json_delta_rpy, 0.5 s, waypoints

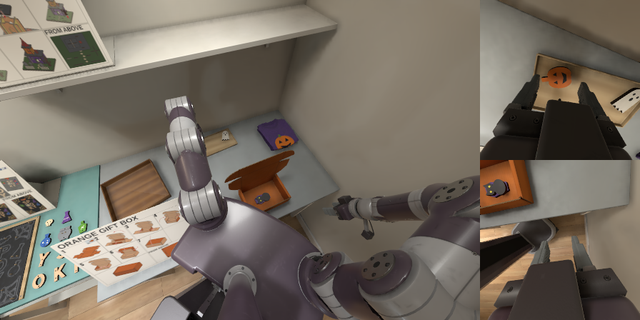R 344 -221 161, 12 28 -95, 81 -58 -6, 45. L 402 579 55, 5 10 -99, 89 -46 0, 77. Base. Camera 1 35 859, 44 25 -86, 49 -87 0

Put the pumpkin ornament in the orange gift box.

{"right": {"position": {"x": 0.2, "y": -0.3, "z": 0.0}, "rotation": {"roll": 0.1, "pitch": 0.0, "yaw": 0.0}}, "left": {"position": {"x": 3.5, "y": 2.0, "z": -6.0}, "rotation": {"roll": -0.1, "pitch": -0.1, "yaw": -22.1}, "grip": 0.76}, "base": {"forward": 0.2, "left": 0.5, "turn_left": -0.1}}
